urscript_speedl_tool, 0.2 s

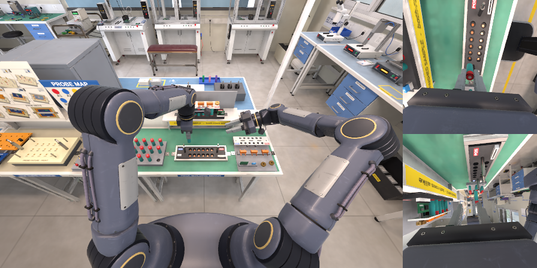R 132 530 483, -91 42 0, 0 0 -100, 32. L -62 547 454, 0 100 0, 0 0 -100, 17. Base. Head 0 50. Camera 696, 0 77 64, 100 0 0

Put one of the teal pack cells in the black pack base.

speedl(in_tool([0.000, 0.000, 0.000, 0.00, 0.00, 0.00]), a=5) # right
rq_move(180) # right
speedl(in_tool([0.003, -0.001, 0.143, 0.00, 0.00, 0.00]), a=5) # left
rq_move(255) # left
set_base([0.000, 0.000, 0.00])
set_head([0.00, 0.00])
